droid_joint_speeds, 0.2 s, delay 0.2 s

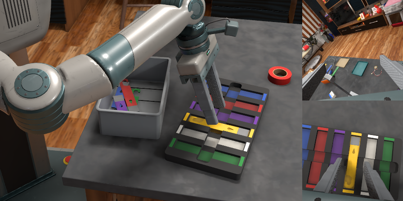R joints 77 -18 -79 81 -123 94 63, 532 305 59, 29 17 -94, 50 -87 0, 51. L joints 35 85 23 141 -103 85 22, 473 441 449, 94 0 -34, -15 -89 -43, 128. Torso joints 610. Camera 1078 -298 738, -62 47 -63, 62 79 -1

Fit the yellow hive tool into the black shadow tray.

[0.26, 0.13, -0.23, 0.69, -0.38, 0.02, 0.59, 0.47, 0.00, 0.01, -0.01, -0.01, 0.01, -0.01, 0.00, 0.00, -0.004]
